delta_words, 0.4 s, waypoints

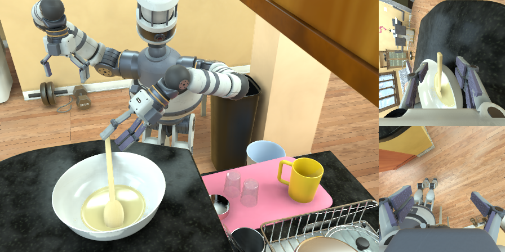R -404 563 1064, 0 100 0, -98 0 22, 120. L -196 579 756, -72 60 -34, 42 77 47, 62. Camera 830, 0 58 81, 100 0 0

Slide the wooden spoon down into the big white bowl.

R right 0 L right 7 up 8 away 5 tipaway 0
